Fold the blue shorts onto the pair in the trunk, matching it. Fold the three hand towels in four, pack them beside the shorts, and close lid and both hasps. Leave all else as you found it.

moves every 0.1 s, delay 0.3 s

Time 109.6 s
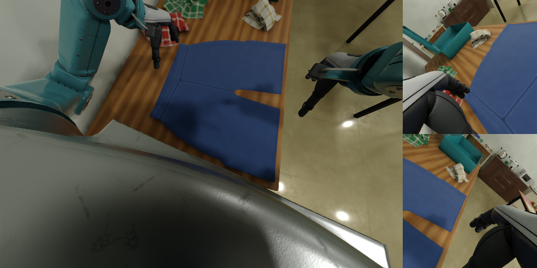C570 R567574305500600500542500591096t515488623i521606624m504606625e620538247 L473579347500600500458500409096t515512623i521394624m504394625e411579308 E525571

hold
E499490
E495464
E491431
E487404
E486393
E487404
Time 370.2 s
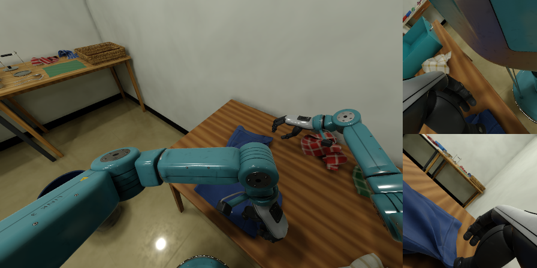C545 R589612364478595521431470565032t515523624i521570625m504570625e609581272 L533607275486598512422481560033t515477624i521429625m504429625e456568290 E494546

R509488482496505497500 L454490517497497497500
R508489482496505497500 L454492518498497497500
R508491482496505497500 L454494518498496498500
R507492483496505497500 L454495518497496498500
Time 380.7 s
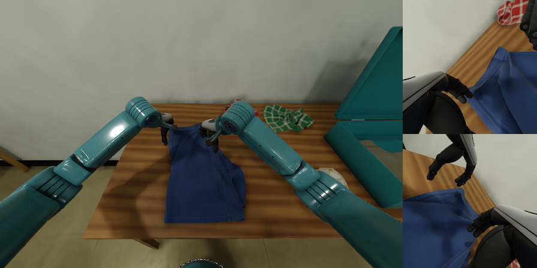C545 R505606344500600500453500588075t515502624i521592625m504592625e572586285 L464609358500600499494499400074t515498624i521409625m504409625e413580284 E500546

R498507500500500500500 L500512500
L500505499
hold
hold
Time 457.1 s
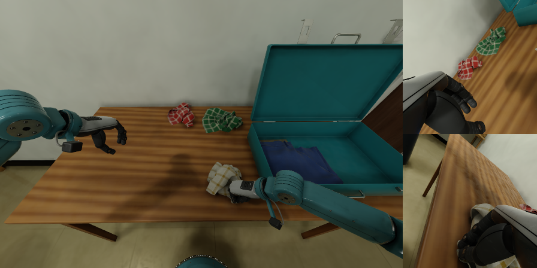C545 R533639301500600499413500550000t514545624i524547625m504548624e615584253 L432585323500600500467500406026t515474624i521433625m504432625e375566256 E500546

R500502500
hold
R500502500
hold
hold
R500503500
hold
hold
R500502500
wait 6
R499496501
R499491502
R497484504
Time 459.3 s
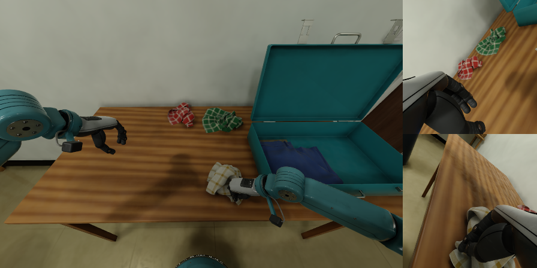C545 R532635302500600500413500550000t513550622i521545624m504550624e615583254 L432585323500600500467500406026t515474624i521433625m504432625e375566256 E500546

R496477505
R496483504
R497488503t504514493i498491495m501494497
R499494501t503509496i499495498m500496499
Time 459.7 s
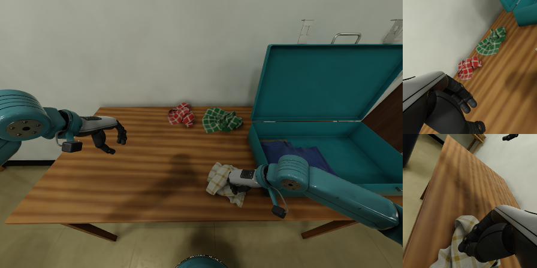C545 R531624305500600500413500549000t513550622i521545624m504550624e615581258 L432585323500600500467500406026t515474624i521433625m504432625e375565255 E500546

Rt503504498i501498499m500498500
Rt503499500i503501501m499499500
Rt501494501i502504501m500501501
Ri502505502m499502502
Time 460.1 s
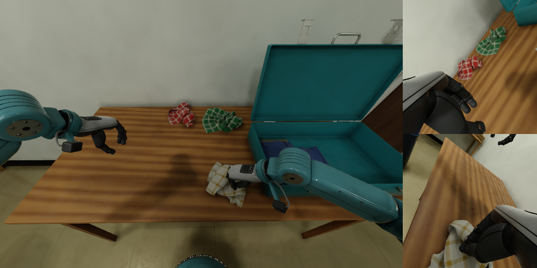C545 R530620306500600500413500549000t512550622i520546624m503551625e614580261 L432585323500600500467500406026t515474624i521433625m504432625e375565255 E500546

Rt500495500
R500501500i502504501m499502501
Rt499496500
Rt499497500i502503501
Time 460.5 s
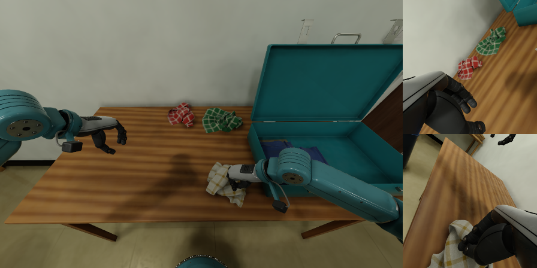C545 R530620306500600500413500549000t513548621i522547625m503551626e614580261 L432585323500600500467500406026t515474624i521433625m504432625e375565255 E500546

hold
Ri502505502
hold
R500501501500499500500t500496501i502507502m500502500
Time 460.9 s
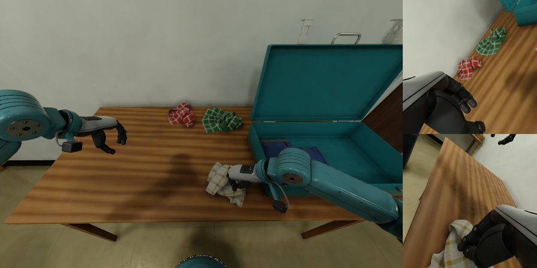C545 R530620306500600500413500549000t512547620i523546624m502552626e614580260 L432585323500600500467500406026t515474624i521433625m504432625e375565255 E500546

R501502503500498500500t499486502i502513503m500510501
R502504504500497500500t499475502i500522502m499520501
R503506505501496501500t500474502i500521501m500520500
R504507506501495501500t501482501i499517500m501516499
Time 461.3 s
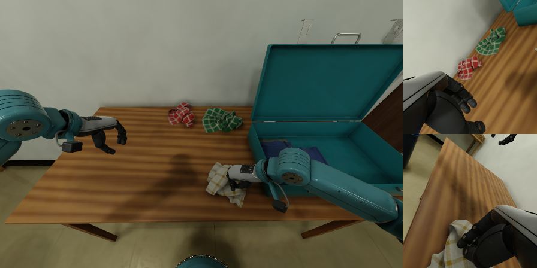C545 R530621306500600500412500548000t512544621i525551626m502553626e614580261 L432585323500600500467500406026t515474624i521433625m504432625e375565256 E500546

R504508506500494500500t502492501i498510499m502507499
R504509506500494500500i498504498
R503509506500495500500t502500500i498501498
R503509505500495500500m501500499
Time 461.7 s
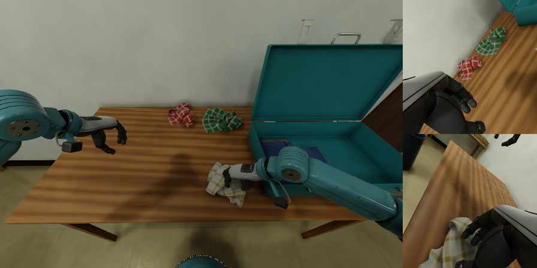C545 R531623308499600500409499542041t512518623i525574628m502575626e614579261 L432585323500600500467500406026t515474624i521433625m504432625e375565256 E500546

R502509504500495500500t501500500
R502509504500496500500t501500501i499500500
R502508503500497500500
R501507502500497500500t501501501
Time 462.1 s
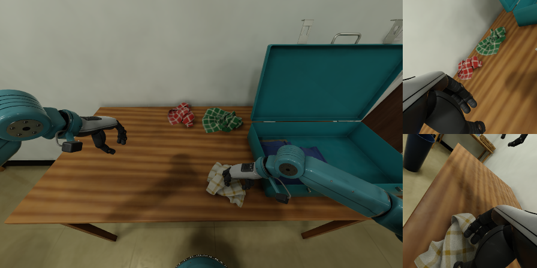C545 R533627310499600500406500535043t513518623i523576626m504576626e614579262 L432585323500600500467500406026t515474624i521433625m504432625e375565256 E500546

R501506501
R501504501500499500500m500499500
Rt501500500
hold
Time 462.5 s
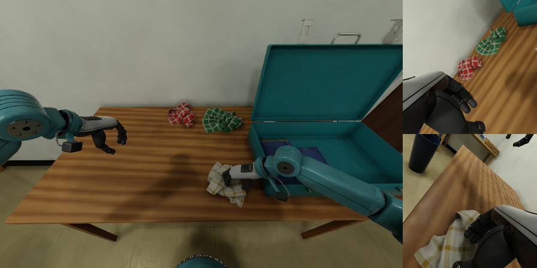C545 R533630312499600500405499530043t514518624i522576626m504576625e613580262 L432585323500600500467500406026t515474624i521433625m504432625e375565256 E500546

hold
R500506500
R500513499500500499500
R500516499
R499515499
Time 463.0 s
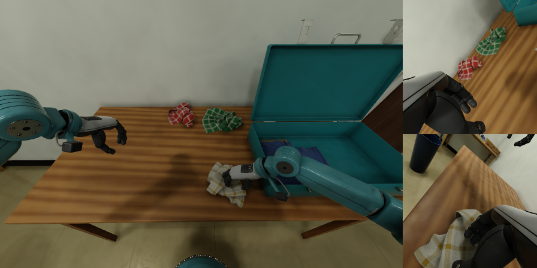C545 R533631312499600500405499530042t515518624i522576626m504575625e613580262 L432585323500600500467500406026t515474624i521433625m504432625e375565255 E500546

R500510500
hold
Rm500501500
hold
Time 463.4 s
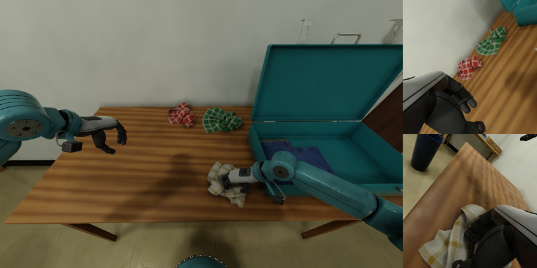C545 R533637311500600500405500530042t515518624i522576626m504575625e612582261 L432585323500600500467500406026t515474624i521433625m504432625e375565255 E500546

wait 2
R500502500
hold
R500502500
R500502500i499499499
R500503500
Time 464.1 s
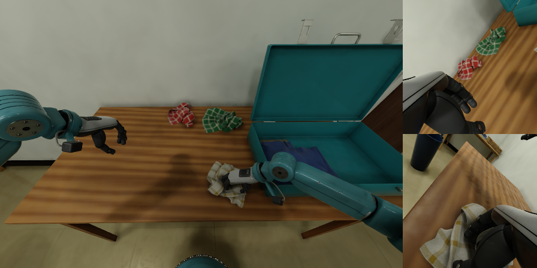C545 R533638312500600500405500530042t515518624i522576626m504576625e612582261 L432585323500600500467500406026t515474624i521433625m504432625e375566256 E500546

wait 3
Ri500501500
hold
Ri500501501
R501503500t499499500
Rt500503500i500497500m500497500
Rt500505500i500495500m500495500
Ri500494500
Rt500504500m500496500
R501503499t500504500i500495500m500496500
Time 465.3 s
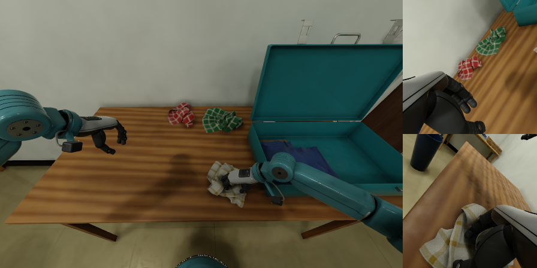C545 R533638312500600500405500530039t515520624i521574625m504574625e611583261 L432585323500600500467500406026t515474624i521433625m504432625e375566256 E500546

Rt500504500i500494500m500496500
Rt500504500i500494500m500496500
Rt500505500i500494500m500496500
R501504500t500505500i500493500m500496501
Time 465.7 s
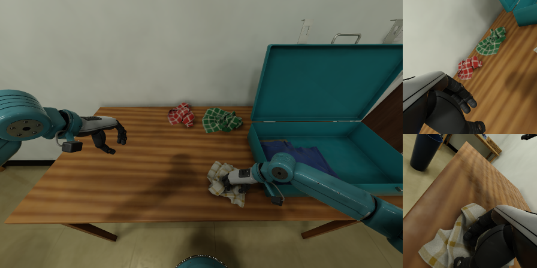C545 R533638312500600500405500530030t515524624i521569626m504569625e611583261 L432585323500600500467500406026t515474624i521433625m504432625e375566256 E500546

Rt500505500i500493500m500496501
R501504499t500505500i500492499m500495500
Rt500505500i500498499m500494500
R502503499t500506500i500499499m500494500
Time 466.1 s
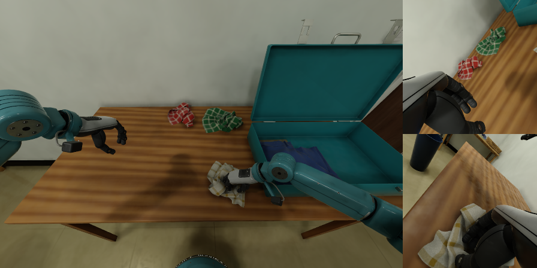C545 R533638312499600500405499530021t515528625i521564626m504564625e611583261 L432585323500600500467500406026t515474624i521433625m504432625e375566256 E500546

Rt500506500m500495500
R501504499t500507500m500494500
Rt500507499m500494499
Rt500505499m500493499
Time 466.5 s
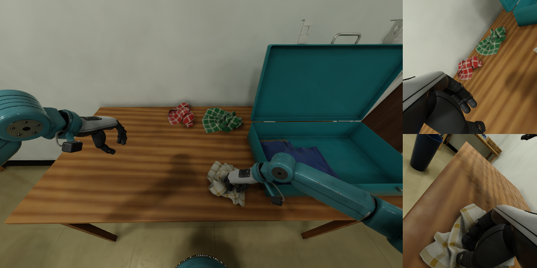C545 R533638312500600500405500530012t515532625i521562626m504558626e611583261 L432585323500600500467500406026t515474624i521433625m504432625e375566256 E500546

R501503500t500503499m500493499
Rm500494500
Rt500505498i500498499m500499499
Rt501517494i500491497m500497497
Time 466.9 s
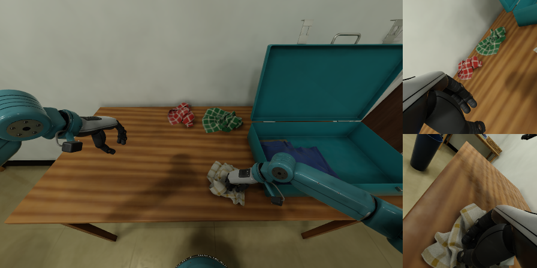C545 R533638312500600500405500530007t515535626i521562626m504553626e611583261 L432585323500600500467500406026t515474624i521433625m504432625e375566256 E500546

Rt503527489i499484494m501494495
R500503499t503529486i499481492m501491495
R500503499t502521490i499486494
Rt503518491m500494497
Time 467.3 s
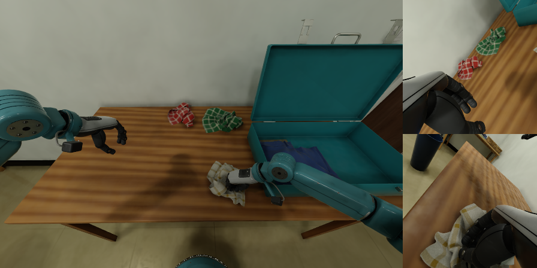C545 R533638312500600500405500530000t516542623i521558624m504550624e611583261 L432585323500600500467500406026t515474624i521433625m504432625e375566256 E500546

hold
R500503500
hold
hold
hold
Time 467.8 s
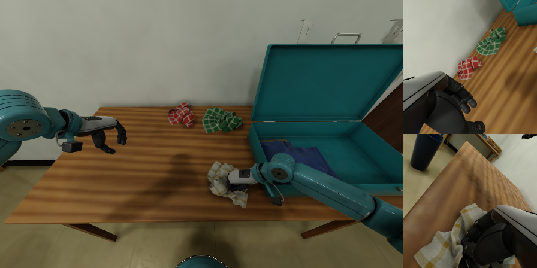C545 R533639312500600500405500530000t515549621i521556624m504546623e611583261 L432585323500600500467500406026t515474624i521433625m504432625e375565256 E500546

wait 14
R499494500
R498488500
R497478502500501500500
R496471502
R496468502500501500500
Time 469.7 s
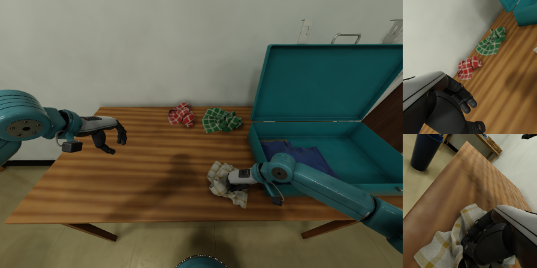C545 R533638311500600500405500530000t515550621i521556624m504546623e611583261 L432585323500600500467500406026t515474624i521433625m504432625e375565256 E500546

R496474502
R498487501
hold
hold
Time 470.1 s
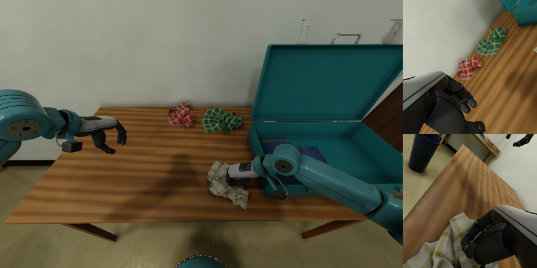C545 R532627312500600500405500531000t515550621i521556624m504546623e612580264 L432585323500600500467500406026t515474624i521433625m504432625e375565256 E500546

R500500500t502512493i499489495m501497498
Rt501505497i500494498m501499500
Rt500497500i500499500m500502501
Rt499492502i500503501m500503502
hold
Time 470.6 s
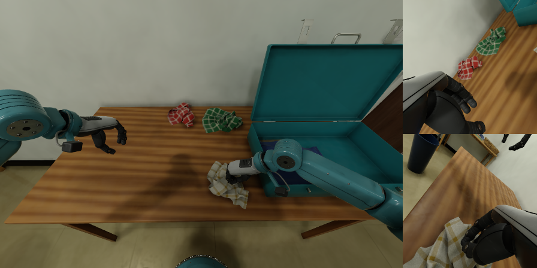C545 R531624312500600500405500531000t515550620i521557624m504546623e612579265 L432585323500600500467500406026t515474624i521433625m504432625e375565255 E500546

Rt499493502m500504502
R500501499500501500500t498485503i500508501m499513503
R500502498t498470503i501520502m499529503
R501504497500502500500t499465501i500523501m500531501
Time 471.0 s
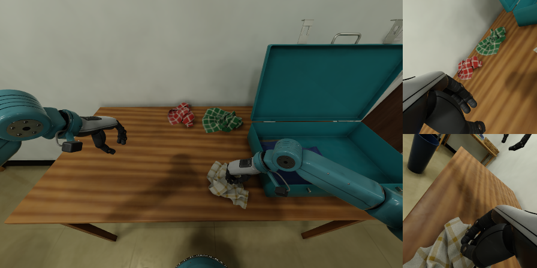C545 R531624312500600500405500531000t516546621i521559625m504547624e612579265 L432585323500600500467500406026t515474624i521433625m504432625e375565255 E500546

R501505497500503500500t500472500i500521499m500528499
R501505497500503500500t500485499
R501504497500503500500
R500504497500503500500t500499500
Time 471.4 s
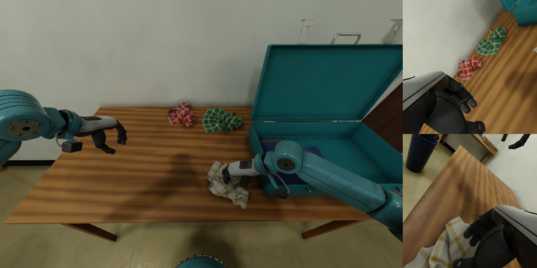C545 R531625311500600500406500533046t515516624i522579627m504576627e612579264 L432585323500600500467500406026t515474624i521433625m504432625e375565255 E500546

R500505498500503500500
R501506498i500499500
R501506498500501500500
R501505498500501500500
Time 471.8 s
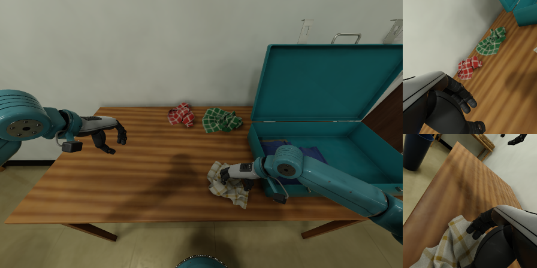C545 R532627310500600500407500538066t515506624i521587625m504587625e613580262 L432585323500600500467500406026t515474624i521433625m504432625e375565256 E500546

R501505498500501500500
R501505499500501500500
R500506499500501500500
R500505499500501500500
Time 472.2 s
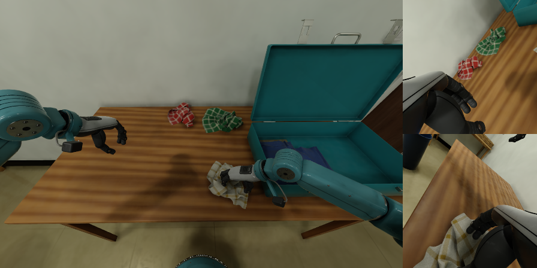C545 R532629309500600500408500539065t515506624i521587625m504587625e613581261 L432585323500600500467500406026t515474624i521433625m504432625e375565255 E500546

R500504499500501500500
R501503500
R500503500
hold
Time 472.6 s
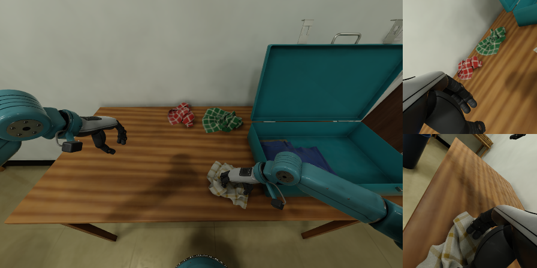C545 R532631309500600500409500541065t515506624i521587625m504587625e613582260 L432585323500600500467500406026t515474624i521433625m504432625e375565255 E500546

hold
R500501500
R500510500500501500500
R501518500
R501514500
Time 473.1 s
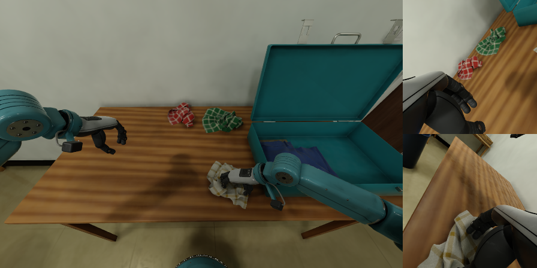C545 R532632309500600500409500541065t515506624i521587625m504587625e613582259 L432585323500600500467500406026t515474624i521433625m504432625e375565255 E500546

R500505499
hold
Ri500501500m501500500
R500501500
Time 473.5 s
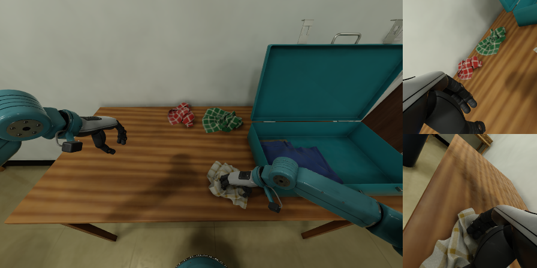C545 R532637309500600500409500542065t515506624i521586625m504587625e612584258 L432585323500600500467500406026t515474624i521433625m504432625e375565255 E500546

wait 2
R500502500
Ri499500501
R500502500
R500503500
hold
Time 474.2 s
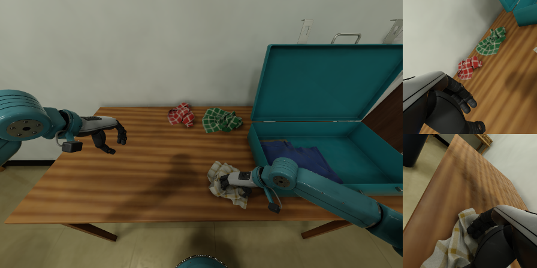C545 R532637309500600500409500542065t515506624i521587625m504587625e612584258 L432585323500600500467500406026t515474624i521433625m504432625e375566256 E500546

hold
Ri500500499
hold
R501503500m499500500
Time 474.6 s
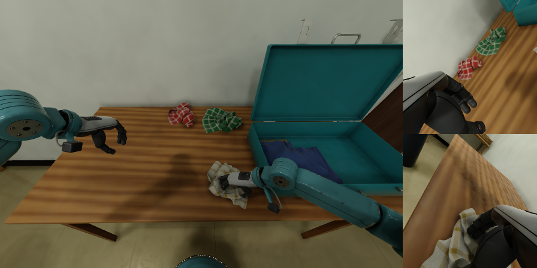C545 R532637309499600500409499542065t515506624i521587626m504587625e612584258 L432585323500600500467500406026t515474624i521433625m504432625e375566256 E500546

Ri500501500
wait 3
Rt500507500i501495500m500495500
hold
R500503500i500495500
Rt500505500i500495500m500495500
R501503499500500499500t500504500i500495500m500495500
Rt500504500i500495500
